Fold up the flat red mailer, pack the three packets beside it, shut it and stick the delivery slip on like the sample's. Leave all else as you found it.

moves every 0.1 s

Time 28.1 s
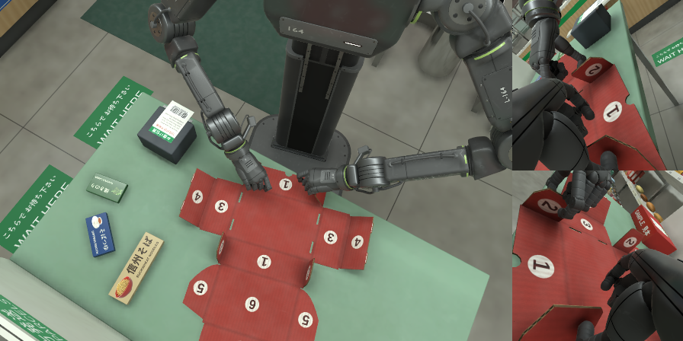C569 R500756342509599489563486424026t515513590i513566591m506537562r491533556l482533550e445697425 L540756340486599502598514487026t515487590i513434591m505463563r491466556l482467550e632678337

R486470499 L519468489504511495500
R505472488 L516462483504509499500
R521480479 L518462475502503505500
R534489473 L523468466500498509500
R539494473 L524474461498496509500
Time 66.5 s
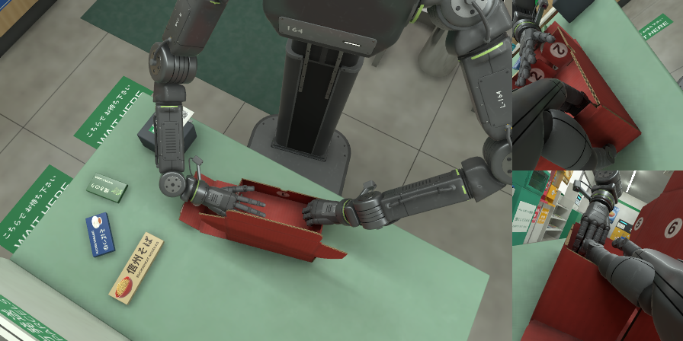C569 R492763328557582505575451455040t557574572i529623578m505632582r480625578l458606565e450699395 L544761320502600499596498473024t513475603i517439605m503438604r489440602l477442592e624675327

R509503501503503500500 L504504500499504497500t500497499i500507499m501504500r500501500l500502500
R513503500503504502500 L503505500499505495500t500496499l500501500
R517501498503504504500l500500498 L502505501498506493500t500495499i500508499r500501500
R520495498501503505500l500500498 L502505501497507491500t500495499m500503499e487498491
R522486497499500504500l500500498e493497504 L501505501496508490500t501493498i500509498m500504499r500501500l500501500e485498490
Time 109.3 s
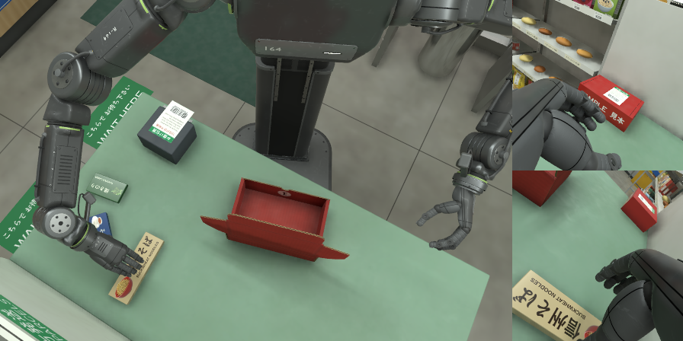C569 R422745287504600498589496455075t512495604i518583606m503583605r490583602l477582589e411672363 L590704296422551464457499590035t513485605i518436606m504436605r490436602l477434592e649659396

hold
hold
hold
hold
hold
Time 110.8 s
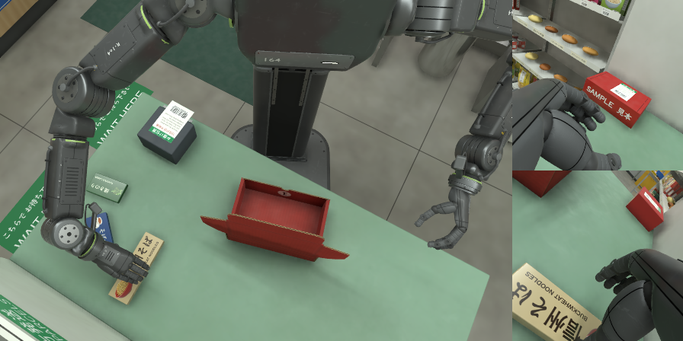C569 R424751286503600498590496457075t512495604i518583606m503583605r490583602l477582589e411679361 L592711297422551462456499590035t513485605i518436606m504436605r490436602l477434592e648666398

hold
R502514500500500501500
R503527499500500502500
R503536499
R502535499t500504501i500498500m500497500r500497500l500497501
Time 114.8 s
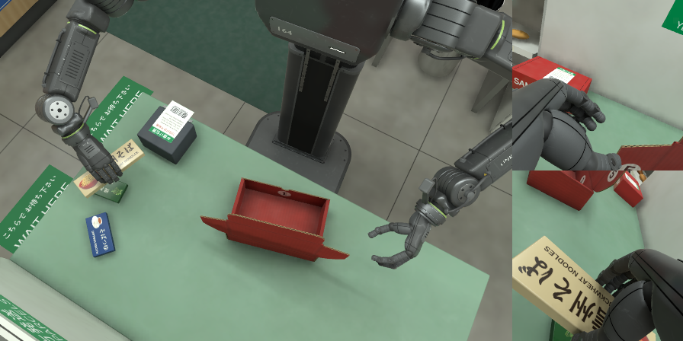C569 R406740346502600497568497427050t512508604i517571605m503571605r489571602l477567592e415672424 L563711290414551495493499600035t513485605i518436606m504436605r490436602l477434592e653666362

hold
hold
hold
hold
hold
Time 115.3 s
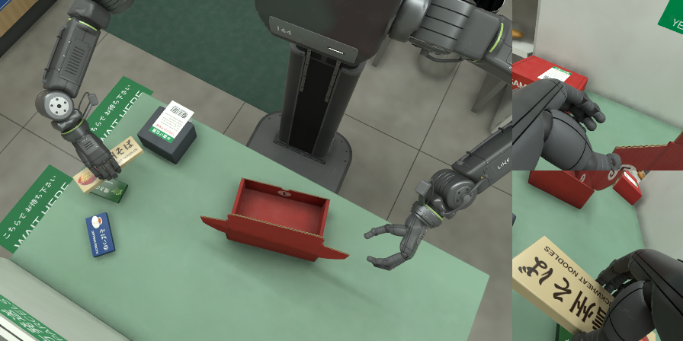C569 R406740347502600498567497426050t511508604i517571605m503571605r489571602l477567592e416672427 L562711289414551495494499600035t513485605i518436606m504436605r490436602l477434592e652666360

R505498500500501500500t501520498m501493499r501497499
R520499495502504500500
R540499488504508500500
R560499483506511500500
R573498479507513500500
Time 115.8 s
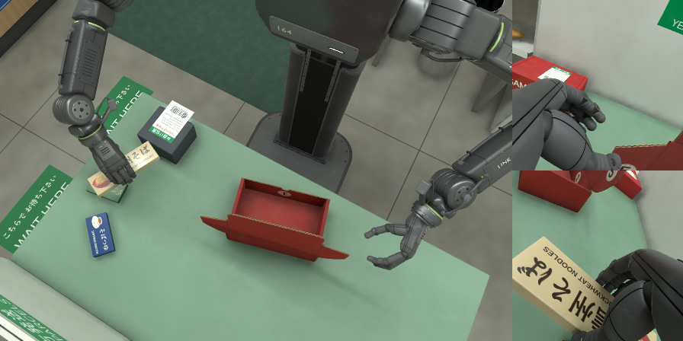C569 R419740343502600503560501420050t512508604i517571605m503571605r490571602l477567592e416672428 L562711289414551495494499600035t513485605i518436606m504436605r490436602l477434592e652666361

R582498477506514500500
R587498475505513499500
R590498474502513499500
R590497474499512499500
R589498476495513499500
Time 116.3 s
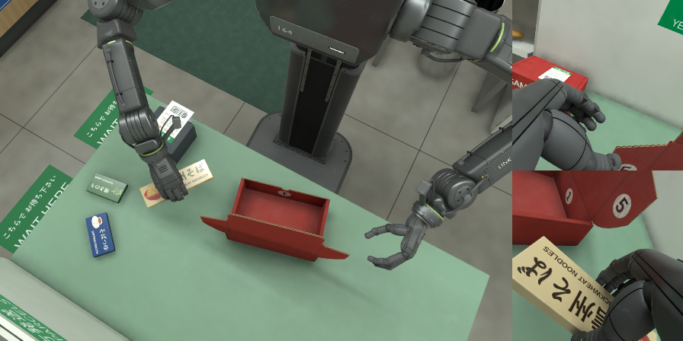C569 R454740333502600507545506411050t512508604i517571605m503571605r490571602l477567592e419678420 L562711289414551495494499600035t513485605i518436606m504436605r490436602l477434592e653666361

R586498478493514498500
R582499479491517498500
R580500480489520498500
R579502480488525499500
R579503481487530500500
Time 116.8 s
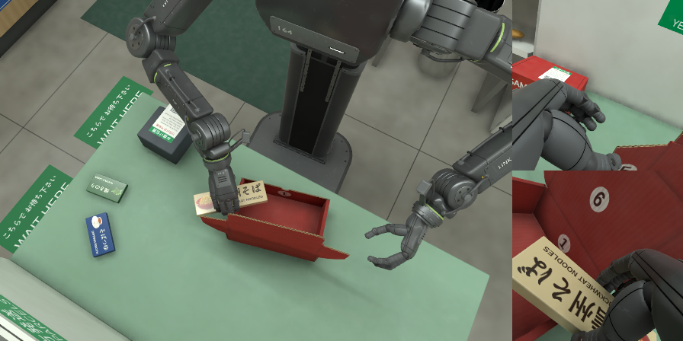C569 R488741324504600494520493402050t512508604i517571605m503571605r490571602l477567592e435698412 L562711289414551495494499600035t513485605i518436606m504436605r490436602l477434592e653666361

R577504481487533502500e588554486
R572504483488533503500e592543486
R562503486489528503500e583529487
R549503489491522503500e569518490
R531502494494514502500e544509493
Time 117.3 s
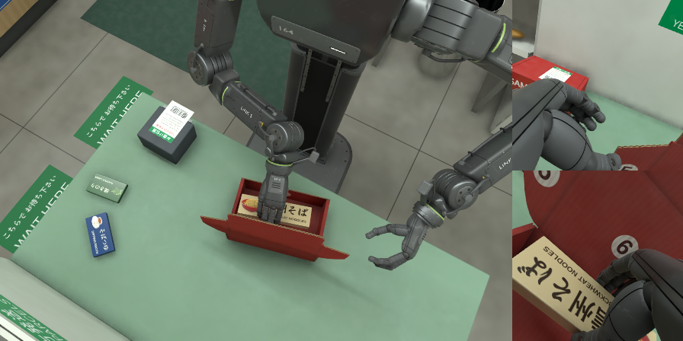C569 R515743317496597478481478404050t512508604i517571605m503571605r490571602l477567592e469715406 L562711289414551495494499600035t513485605i518436606m504436605r490436602l477434592e652666360

hold
hold
hold
hold
hold
hold
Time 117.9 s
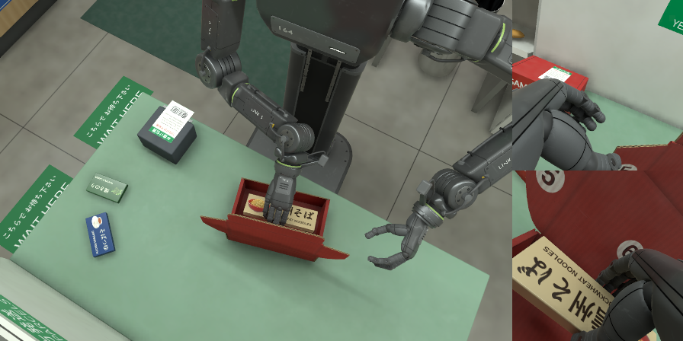C569 R517743316494597477477476406050t512508604i517571605m503571605r490571602l477567592e475716405 L562711289414551495494499600035t513485605i518436606m504436605r490436602l477434592e652666360

hold
R499499502t502520498i501491500r499497500
hold
hold
hold
R499511501501499498500
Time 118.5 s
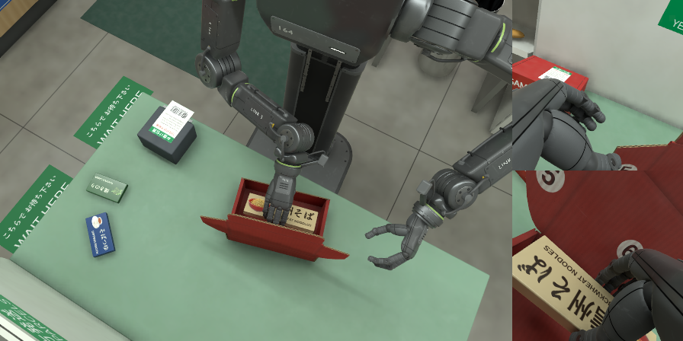C569 R517743316494597477477476406050t514508605i518571606m504571605r489571602l477567592e474716406 L562711289414551495494499600035t513485605i518436606m504436605r490436602l477434592e652666360

R498523501503498495500t499519497
R498536501506498494500
R498540500509498494500
R499539500512500497500
R499535499513502499500
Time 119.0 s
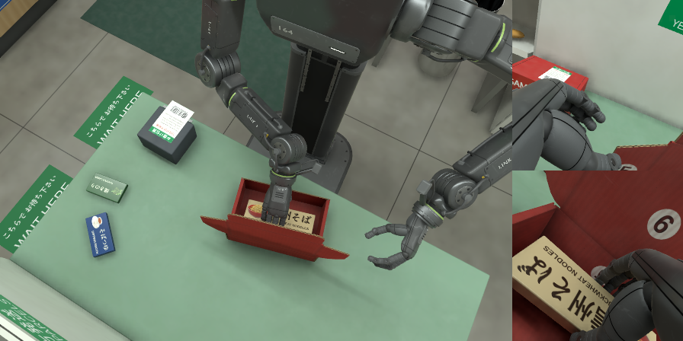C569 R517756316501599486478487403050t513508604i518571606m504571605r489571602l477567592e475716406 L562711289414551495494499600035t513485605i518436606m504436605r490436602l477434592e652666360

R499527500511502501500
R500520500508501502500t499515499i500493500m500494500
R500512501t500505500i500498500m500498500r500499500e503498492
Rt500499500i500501500m500501500r500501500l500501500
Rt500499500r500502500l500502500
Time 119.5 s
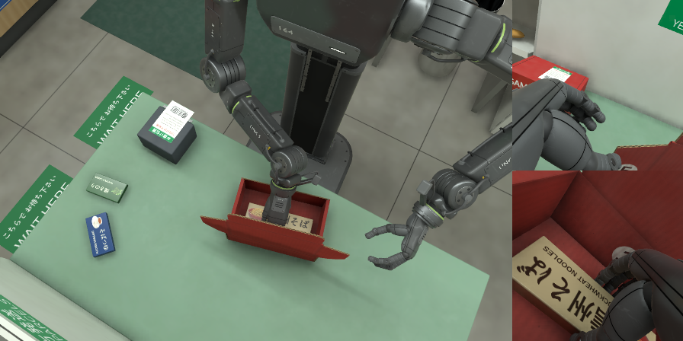C569 R517765316499600497477497403053t513506605i518571606m503571606r489571602l477567592e477715402 L562711289414551495494499600035t513485605i518436606m504436605r490436602l477434592e652666360

Rt500499500i500502500m500502500r500502500l500503500
Rt500498500i500503500m500503500r500503500l500503500
Rt500494500i500506500m500506500r500506500l500506500
Rt500493500i500506500m500506500r500507500l500509498
Rt500495500
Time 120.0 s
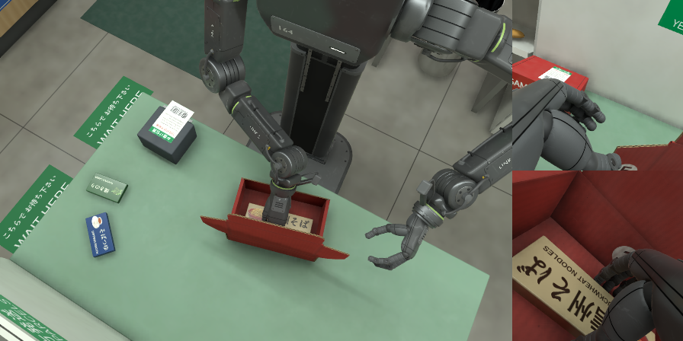C569 R517765316499600497477497403067t513499605i518579606m503578606r489579602l477577591e477715402 L562711289414551495494499600035t513485605i518436606m504436605r490436602l477434592e652666361

Rl500505498
Rr501501500
Rt500501500i499500500
hold
hold
R500487501499500499500
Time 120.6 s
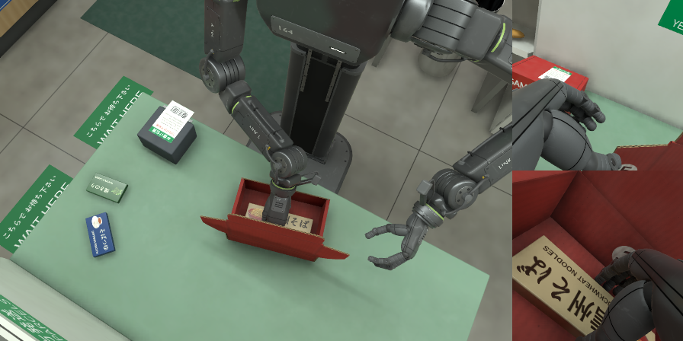C569 R517765316499600497477497403067t513499605i517579606m503579606r490580602l477581590e477715402 L562711289414551495494499600035t513485605i518436606m504436605r490436602l477434592e652666360

R500472501497500499500
R499452503487499500500
R498440505479498500500t499497500i500504500m500504500r500503500l500503499e483502518
R493444506477499499500t499496500e479501521
R484458508483501496500
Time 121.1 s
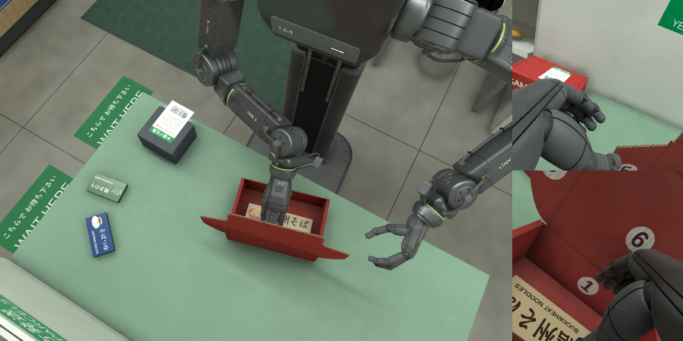C569 R515746317500597477478477405074t512496605i517583606m503582606r490583602l477583588e472715407 L562711289414550495494499600035t513485605i518436606m504436605r490436602l477434592e652666360

R462475511493505492500t500499500
R438486514502509489500
R414491519508513489500e448485527
R402494521511515490500e442479528
R400495521509515493500e445475528
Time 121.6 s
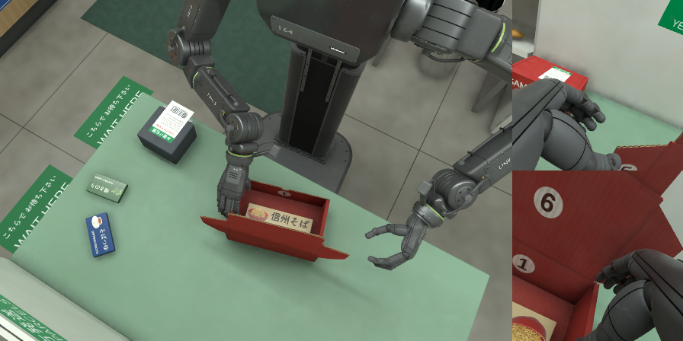C569 R487741323510598480461486409075t512496605i517583606m503583606r490583602l477583588e455711417 L562711289414551495494499600035t513485605i518436606m504436605r490436602l477434592e652666360

R405497518506514496500e452475527
R411498511503513500500e461476522
R414499504502513502500e467477514
R414499495502514503500
R413499489503516502500
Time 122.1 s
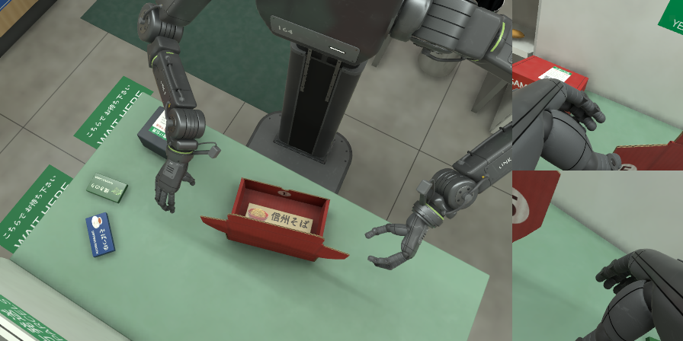C569 R450740325508598483444491417075t512496605i517583606m503583606r490583602l477583588e439702425 L562711289414551495494499600035t513485605i518436606m504436605r490436602l477434592e652666360

R414499483504518502500
R416499479505521501500
R419499476505525499500
R422500473504529497500
R426504469499532497500e505495447
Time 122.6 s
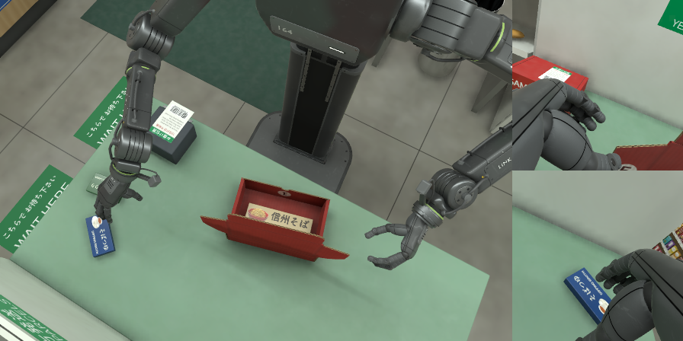C569 R416740315505599488420497440075t512496605i517583606m503583606r490583602l477583588e435698413 L562711289414551495494499600035t513485605i518436606m504436605r490436602l477434592e652666361

R432510467495534497500
R447523472495526499500
R464533480498517500500
R482530490
R494518496500503501500
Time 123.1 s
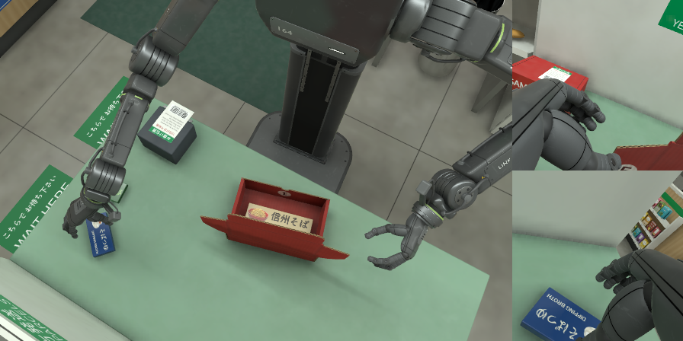C569 R397750306503599483406497465075t512496605i517583606m503583606r490583602l477583588e439696394 L562711289414551495494499600035t513485605i518436606m504436605r490436602l477434592e653666361

hold
hold
hold
hold
hold
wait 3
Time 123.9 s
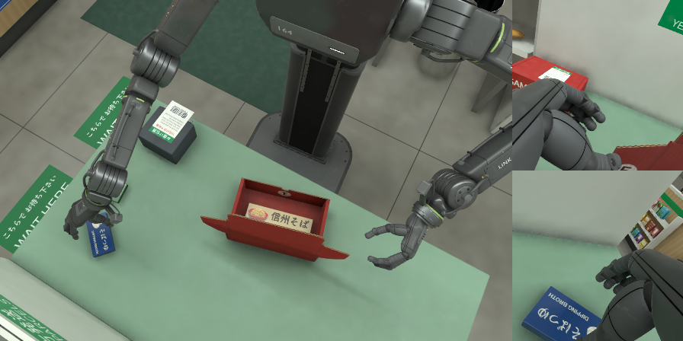C569 R398751305503599483406496466075t512496605i517583606m503583606r490583602l477583588e440696393 L562711289414551495494499600035t513485605i518436606m504436605r490436602l477434592e653666361

R500513501
R500526500
R500535500499501500500
R500534500t500502500i500498500m500498500r500497500l500498501
R500527501500500500500t500508500i500493500m500492500r500491500l500493503
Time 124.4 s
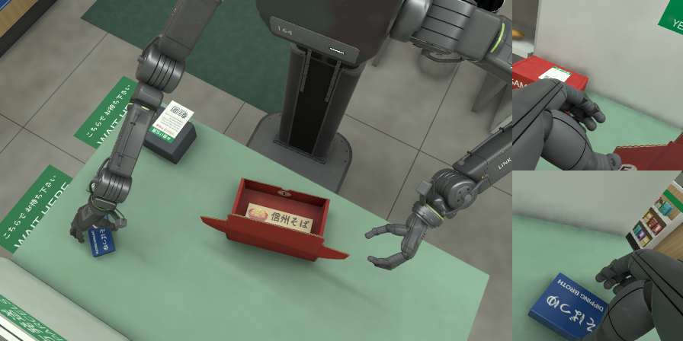C569 R397762305503598482406496466072t513497605i517582606m503582606r490581602l477582589e443696389 L562711289414551495494499600035t513485605i518436606m504436605r490436602l477434592e653666361

R500519502t500511500i500489500m500489500r500488500l500490503
R500511502t500511500i500490500m500489500r500489500l500489502
Rt500504500i500492500m500495500r500495500
Rt500499500i500497500m500495500r500502500
Rt500506500i500500499m500499500r500499500l500499500
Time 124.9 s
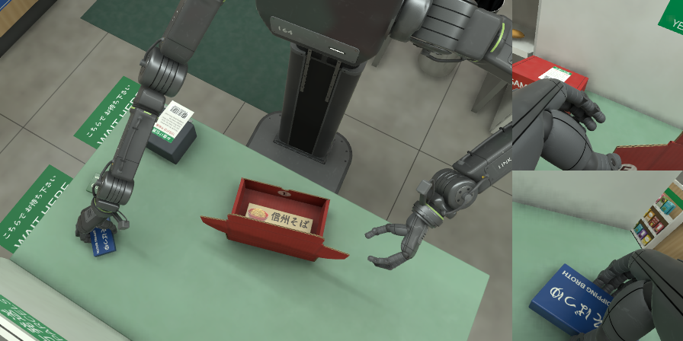C569 R397766305503599483406497466054t513504605i517571606m503570606r490572602l477570591e445696386 L562711289414551495494499600035t513485605i518436606m504436605r490436602l477434592e653666361

Rt500514499i500497500m500498499
Rt501521498i500494500m500497499
Rt500518498i500493500r500498500
Rt500518498i500490499m500492499r500497500l500497501
R500494501i500489499
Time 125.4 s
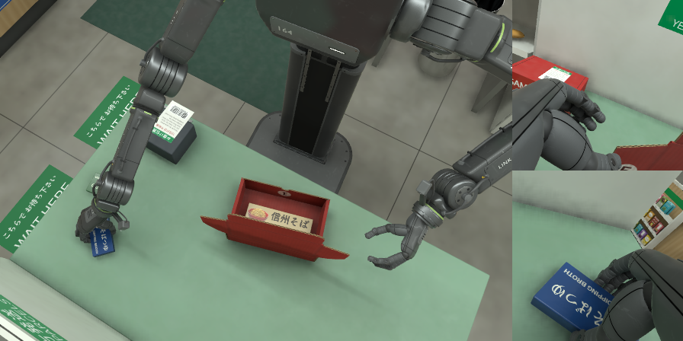C569 R397766305503599483406497466050t513508605i517571605m503571605r490571602l477569592e445696386 L562711289414551495494499600035t513485605i518436606m504436605r490436602l477434592e653666361

R500484501500499499500l500498500
R505470501501494499500r500497500l501500500
R514457501500485499500e480500530
R527450507502478498500t499519497m500494499l500499500
R538447517505475497500
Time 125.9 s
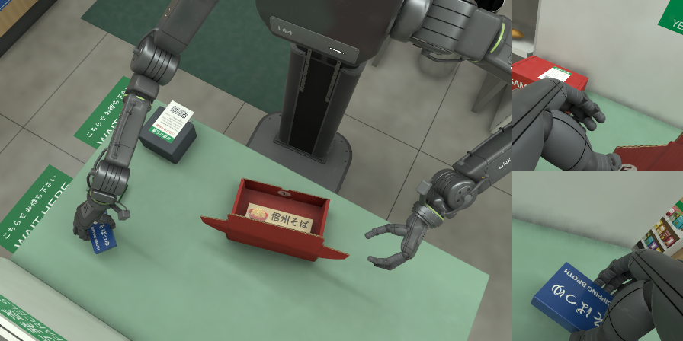C569 R402752306506599485413498452050t513508605i517571605m503570605r490570602l477569592e440696395 L562711289414551495494499600035t513485605i518436606m504436605r490436602l477434592e653666361

R548453527507477495500
R555464535508479495500
R562477537505481495500
R569488535501482497500
R576495530496482498500e502507538
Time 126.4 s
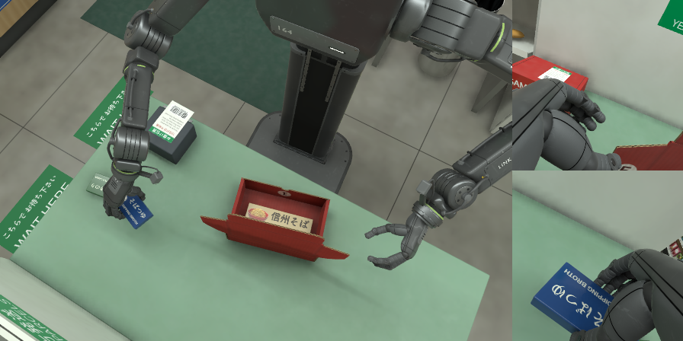C569 R426740319513599494430505429050t513508604i517571605m503570605r489570602l477569592e434697413 L562711289414551495494499600035t513485605i518436606m504436605r490436602l477434592e653666361

R581499526493483500500
R585500521491484501500
R587500516491486501500t498519498i500491500m501494499l501499500
R586500510492488502500
R582499503494489502500
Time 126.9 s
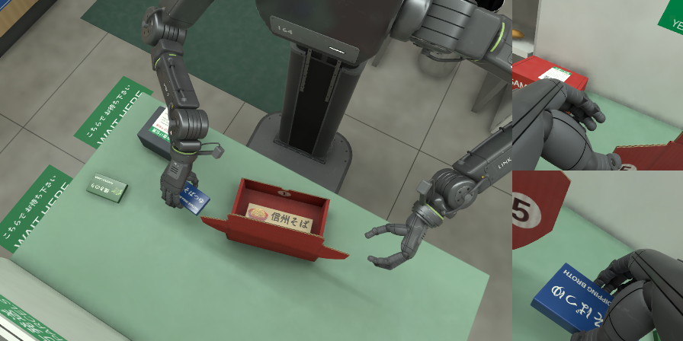C569 R461740326513598486446495416050t512508605i517570606m504570605r489570602l478569592e441703424 L562711290414551495494499600035t513485605i518436606m504436605r490436602l477434592e652666361

R579500496496490503500e533522486
R577500491496489503500
R577502487496488503500
R577503486494487503500
R575504485493487503500e538513477
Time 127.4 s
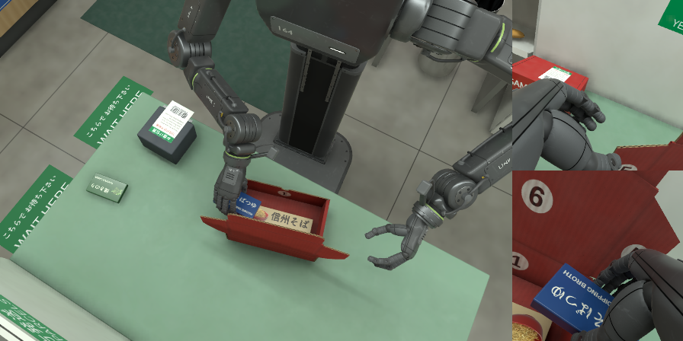C569 R493741322510598481460487409050t512508605i517570606m504570605r490570602l478569592e456712416 L562711289414551495494499600035t513485605i518436606m504436605r490436602l477434592e652666360

R572504486492486503500e535510479
R563504488492487503500e530507481
R553503491493488502500e524505486
R537502494494491501500
R521501497
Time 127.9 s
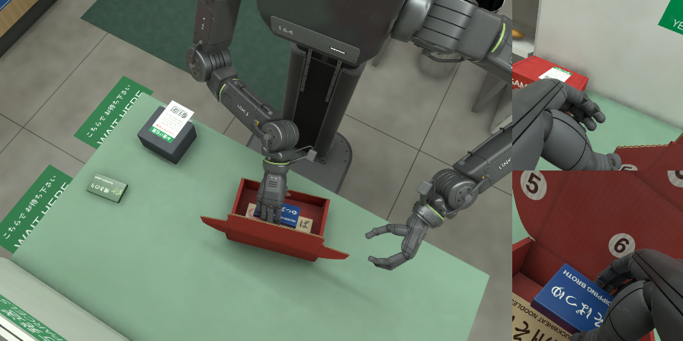C569 R516743317510596474476477406050t512508605i517570606m504570605r490570602l478569592e468715409 L562711289414551495494499600035t513485605i518436606m504436605r490436602l477434592e652666360

Rt500519497m500494499l499499500
hold
hold
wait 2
Rt501519498l500498500
hold
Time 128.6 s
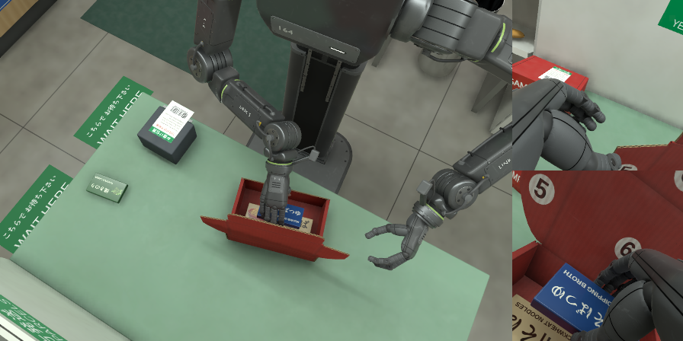C569 R517743316511596473477476406050t513508604i517570606m503570605r490570602l477569591e469715409 L562711289414551495494499600035t513485605i518436606m504436605r490436602l477434592e652666360

R498499502
hold
hold
hold
hold
R500514500506501499500
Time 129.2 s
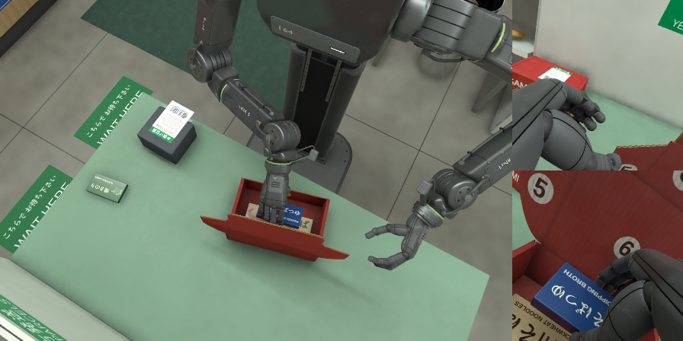C569 R516743317511596473477476406050t513508604i517570606m503570605r490570602l477568591e469715409 L562711289414551495494499600035t513485605i518436606m504436605r490436602l477434592e652666360

R499528499512501498500
R499540499516501496500
R499541499515500496500
R499535500511500497500
R499526501506499498500t499514499i500493500m500496500
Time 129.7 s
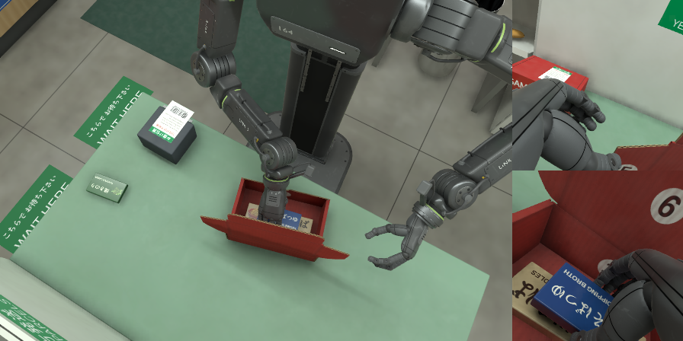C569 R516758316515599491476495403050t513508604i517570606m503570605r490570602l477568591e471715406 L562711289414551495494499600035t513485605i518436606m504436605r490436602l477434592e652666360

R499515501t500505500i500498500m500498500r500499500l500499500
Rt500499500i500501500m500501500r500501500l500501500
Rt500499500r500502500l500502500
Rt500499500i500502500m500502500r500503500l500502500
Rt500499500i500503500m500503500r500503500l500503500
Rt500495500i500506500m500506500r500506500l500506500
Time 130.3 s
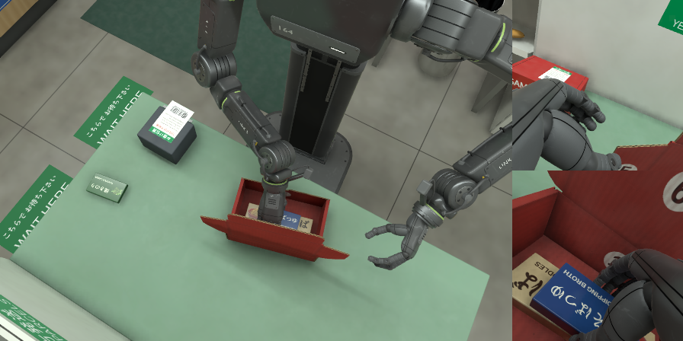C569 R516761316516599493477496403056t513505605i517573606m503573606r489573602l477571591e472715405 L562711289414551495494499600035t513485605i518436606m504436605r490436602l477434592e652666360

Rt500493500i500507500m500507500r500507500l500511498
Rt499495500i500504500l500508498
hold
hold
hold
R500487501e495498497
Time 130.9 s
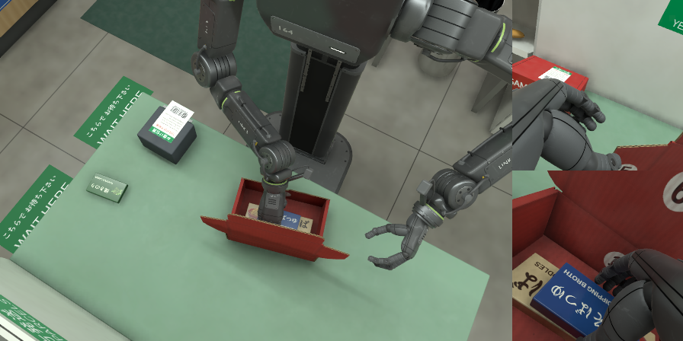C569 R516761316516599493476496403068t512499605i517579606m503579606r489580602l477581589e472715405 L562711289414551495494499600035t513485605i518436606m504436605r490436602l477434592e652666360

R500473502498500500500
R500455503488499502500
R498446505479499504500t500497500i500504500m500504500r500504500l499502499
R488453507481499503500
R472468509492499500500e472495513
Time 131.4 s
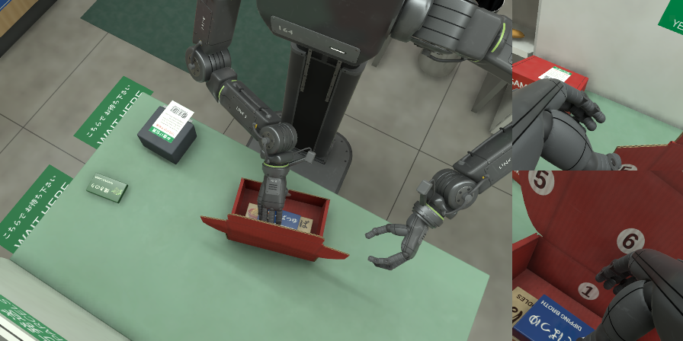C569 R515744317513596475478478405074t512496605i518583606m503583606r489583602l477581589e468715409 L562711289414550495494499600035t513485605i518436606m504436605r490436602l477434592e652666360

R447483511505499497500l500502499e454486509
R425491514514500496500e440478509
R408494518518501495500e433469514
R402495520518502496500e434464518
R405495521513504497500e442463523
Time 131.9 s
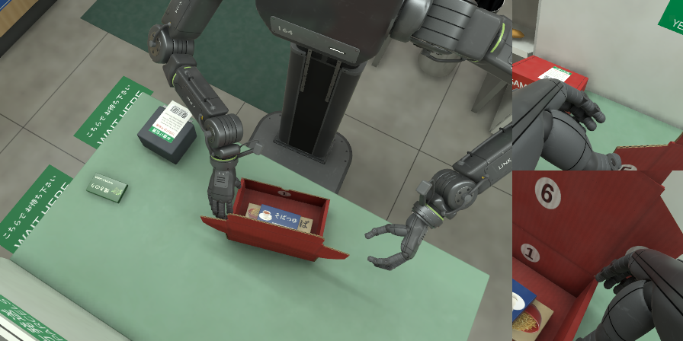C569 R483741323518598494476498403075t512496605i517583606m503583606r489583602l477582589e445706414 L562711289414551495494499600035t513485605i518436606m504436605r490436602l477434592e652666360

R412497520508504499500
R417498518503505500500
R419500516501505501500
R419501516500505502500
R419501515499505502500
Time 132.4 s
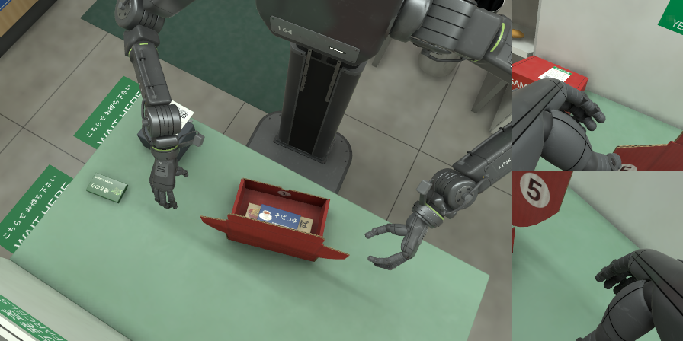C569 R448740330518598497470502405075t512496605i517583606m503583606r489583602l477582589e428692426 L562711289414551495494499600035t513485605i518436606m504436605r490436602l477434592e653666361

R421502515498504502500
R423503515497504502500
R426503515497503502500
R430504514497502502500
R435505513
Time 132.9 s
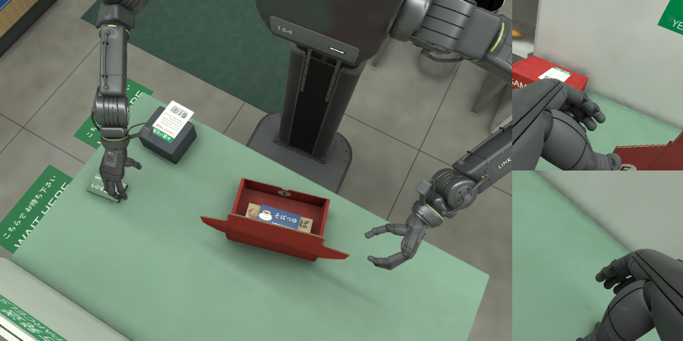C569 R417742335516598493466498406075t512496605i517583606m503583606r489583602l477582589e421680433 L562711290414551495494499600035t513485605i518436606m504436605r490436602l477434592e653666360

R440509511498501501500
R446519510
R453528509
R469524507
R484514504
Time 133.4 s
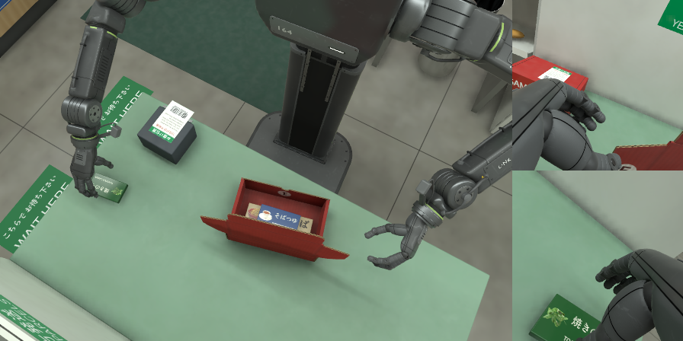C569 R398750339515598491466497406075t512496605i517583606m503583606r489583602l477582589e420679430 L562711289414551495494499600035t513485605i518436606m504436605r490436602l477434592e653666360

hold
hold
hold
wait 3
R502500500
hold
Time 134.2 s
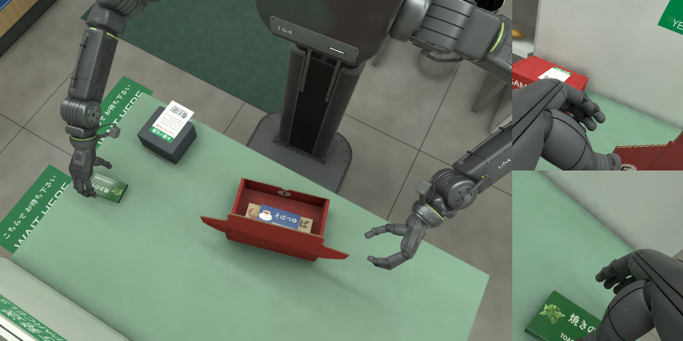C569 R397751339515598491466497406075t512496605i517583606m503583606r489583602l477582589e420680430 L562711289414551495494499600035t513485605i518436606m504436605r490436602l477434592e653666360

hold
hold
R501499501
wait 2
R500512501
R500526501499500501500
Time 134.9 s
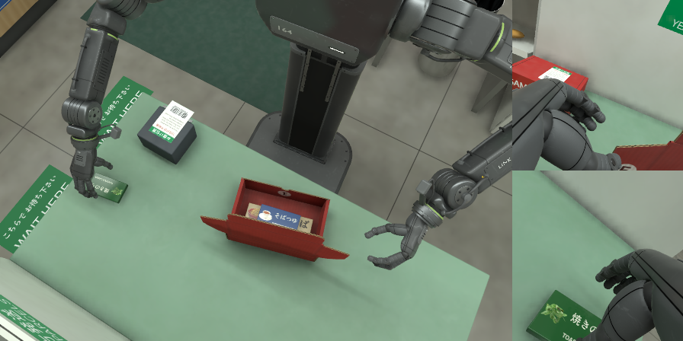C569 R398753339515598491466497406075t512496605i517583606m503583606r489583602l477582589e420680429 L562711290414551495494499600035t513485605i518436606m504436605r490436602l477434592e653666361

R501535501
R501535501t500503500i500499500m500498500r500498500l500497501
R500528501500500500500t500508500i500493500m500492500r500492500l500492503
R500520501t500512500i500490500m500489500r500489500l500489503
R500511501t500511500i500490500m500489500r500489500l499495501
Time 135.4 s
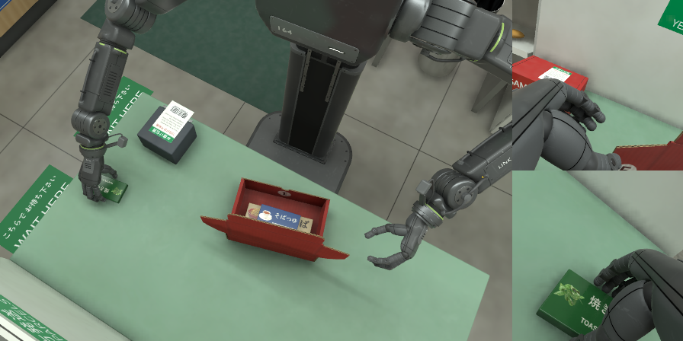C569 R398765339515598491466496406057t512505605i517575606m503575606r489574602l478570593e424687425 L562711289414551495494499600035t513485605i518436606m504436605r490436602l477434592e653666360

Rt500504500i500492500m500495500r500496500l499498499
Rt501500500i500502500m500500499r500501500l499502499
R500501501t500507500i500500499m500499500r500500499
Rt500515499i500496500m500497500r500498500
Rt500519499i500492500m500495500
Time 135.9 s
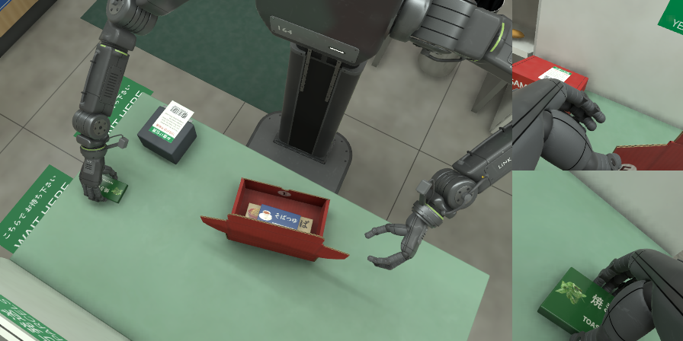C569 R398766339515598491466496406054t513507605i517574605m503573605r489573602l477572592e425688424 L562711290414551495494499600035t513485605i518436606m504436605r490436602l477434592e653666360

Rm500495499r500497500l501499500
Rt500518498i500490500m500493499
R500494501
R501483501498500500500l500499500e493489508
R506468500494500501500r500497500e489481519
R518454499489499502500
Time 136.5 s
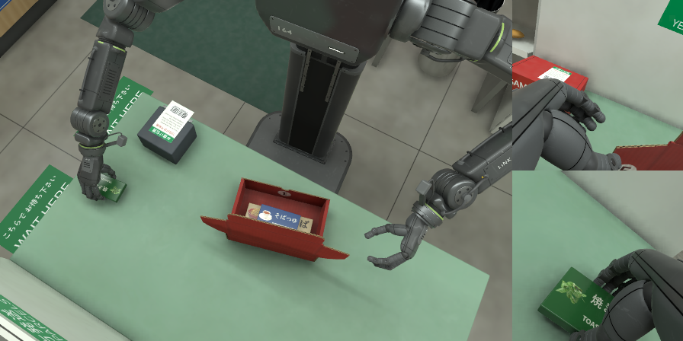C569 R398761338514598489466494406052t513508605i518573606m503573605r489573602l478571592e423685426 L562711289414551495494499600035t513485605i518436606m504436605r490436602l477434592e652666361

R533452497486499502500
R547459495485498502500
R560470492486498501500
R570478489488499501500t498518497l500499500
R579482488491499501500
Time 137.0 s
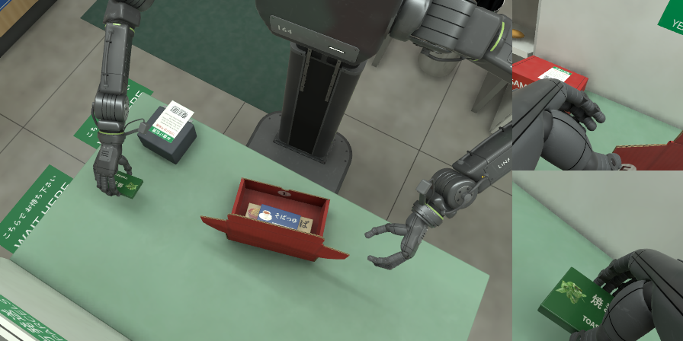C569 R416746335512595471468476408052t513508605i518573606m503573605r489572602l478571592e425685439 L562711290414551495494499600035t513485605i518436606m504436605r490436602l477434592e652666361

R585484487
R589486486500499501500
R591489484504499500500
R591491483508498499500
R590492482510498498500
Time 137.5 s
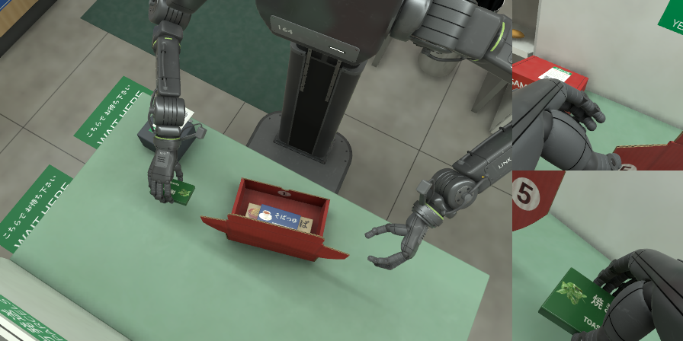C569 R453741329511595472470476408052t512508604i517572606m503573605r489573602l478570592e445704438 L562711289414551495494499600035t513485605i518436606m504436605r490436602l477434592e652666360

R587494483511497498500
R583497483510497499500t500518498r501497500l500498500
R581500483507496500500
R581502483503497500500
R580503484498497501500e543512473
